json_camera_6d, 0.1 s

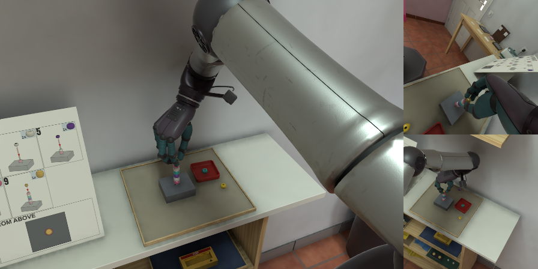R -62 58 806, -2 82 58, -65 42 -63, 8, tips 15 35 125, 24 57 126, 6 59 125, -10 40 66, -22 39 59. Camera 630, 2 -82 -57
{"arm": {"position": [-0.062, 0.058, 0.806], "rotation": [0.757, 0.391, -0.524, -0.653, 0.424, -0.628], "gripper": 0.008, "thumb": [0.015, 0.035, 0.125], "index": [0.024, 0.057, 0.126], "middle": [0.006, 0.059, 0.125], "ring": [-0.010, 0.040, 0.066], "little": [-0.022, 0.039, 0.059]}}

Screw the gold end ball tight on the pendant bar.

{"arm": {"position": [-0.062, 0.059, 0.806], "rotation": [0.600, 0.471, -0.647, -0.800, 0.331, -0.500], "gripper": 0.000, "thumb": [0.015, 0.038, 0.124], "index": [0.023, 0.053, 0.125], "middle": [0.006, 0.055, 0.124], "ring": [-0.010, 0.040, 0.063], "little": [-0.021, 0.039, 0.056]}}
